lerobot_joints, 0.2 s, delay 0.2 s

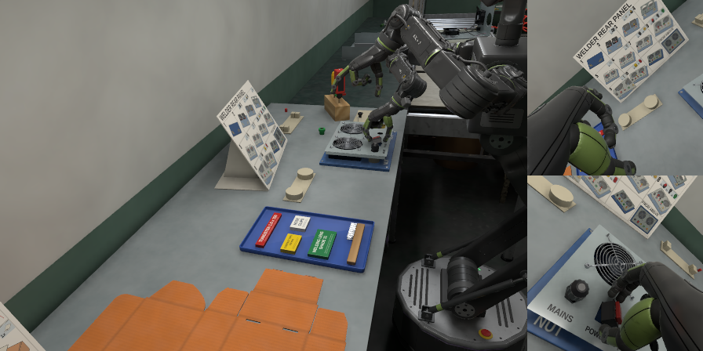R joints 87 16 -100 125 45 -95 109, 378 11 78, 1 0 -100, 100 3 1, 38, tips 15 20 124, 23 73 125, 6 74 125, -9 40 65, -21 39 59. L joints 125 69 -89 123 90 -90 54, 403 267 329, -1 -1 -100, -100 1 1, 61, tips 14 -6 125, 19 -31 88, 4 -132 119, -9 -33 67, -19 -34 62. Torso joints 426. Base. Camera 239 1443 690, 34 -81 -47, -93 -35 -7
{"right_j1.pos": 86.5, "right_j2.pos": 16.1, "right_j3.pos": -100.1, "right_j4.pos": 125.1, "right_j5.pos": 45.1, "right_j6.pos": -95.4, "right_j7.pos": 108.9, "right_grip.pos": 40, "right_thumb_x.pos": 14.6, "right_thumb_y.pos": 20.3, "right_thumb_z.pos": 124.2, "right_index_x.pos": 23.5, "right_index_y.pos": 73.5, "right_index_z.pos": 124.9, "right_middle_x.pos": 6.4, "right_middle_y.pos": 73.9, "right_middle_z.pos": 125.3, "right_ring_x.pos": -9.5, "right_ring_y.pos": 40.2, "right_ring_z.pos": 65.4, "right_little_x.pos": -21.0, "right_little_y.pos": 38.7, "right_little_z.pos": 59.0, "left_j1.pos": 125.4, "left_j2.pos": 68.7, "left_j3.pos": -88.6, "left_j4.pos": 122.6, "left_j5.pos": 90.2, "left_j6.pos": -90.1, "left_j7.pos": 53.8, "left_grip.pos": 63, "left_thumb_x.pos": 13.7, "left_thumb_y.pos": -5.6, "left_thumb_z.pos": 124.8, "left_index_x.pos": 19.4, "left_index_y.pos": -30.8, "left_index_z.pos": 87.7, "left_middle_x.pos": 4.4, "left_middle_y.pos": -131.7, "left_middle_z.pos": 118.6, "left_ring_x.pos": -9.2, "left_ring_y.pos": -32.8, "left_ring_z.pos": 67.1, "left_little_x.pos": -19.3, "left_little_y.pos": -33.7, "left_little_z.pos": 62.1, "t1.pos": 426.0, "forward.pos": 0.0, "left.pos": 0.0, "turn_left.pos": 0.0}

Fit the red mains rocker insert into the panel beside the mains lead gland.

{"right_j1.pos": 86.6, "right_j2.pos": 16.0, "right_j3.pos": -99.8, "right_j4.pos": 125.1, "right_j5.pos": 45.4, "right_j6.pos": -95.5, "right_j7.pos": 108.9, "right_grip.pos": 40, "right_thumb_x.pos": 14.7, "right_thumb_y.pos": 20.0, "right_thumb_z.pos": 124.2, "right_index_x.pos": 23.4, "right_index_y.pos": 73.0, "right_index_z.pos": 125.0, "right_middle_x.pos": 6.4, "right_middle_y.pos": 73.7, "right_middle_z.pos": 125.3, "right_ring_x.pos": -9.6, "right_ring_y.pos": 40.2, "right_ring_z.pos": 65.1, "right_little_x.pos": -20.7, "right_little_y.pos": 38.8, "right_little_z.pos": 59.1, "left_j1.pos": 125.4, "left_j2.pos": 68.7, "left_j3.pos": -88.6, "left_j4.pos": 122.7, "left_j5.pos": 90.2, "left_j6.pos": -90.0, "left_j7.pos": 53.8, "left_grip.pos": 63, "left_thumb_x.pos": 13.8, "left_thumb_y.pos": -5.3, "left_thumb_z.pos": 124.8, "left_index_x.pos": 19.4, "left_index_y.pos": -30.8, "left_index_z.pos": 87.6, "left_middle_x.pos": 4.4, "left_middle_y.pos": -131.7, "left_middle_z.pos": 118.7, "left_ring_x.pos": -9.7, "left_ring_y.pos": -32.6, "left_ring_z.pos": 67.1, "left_little_x.pos": -18.4, "left_little_y.pos": -33.8, "left_little_z.pos": 62.1, "t1.pos": 426.0, "forward.pos": 0.0, "left.pos": -0.1, "turn_left.pos": 0.0}
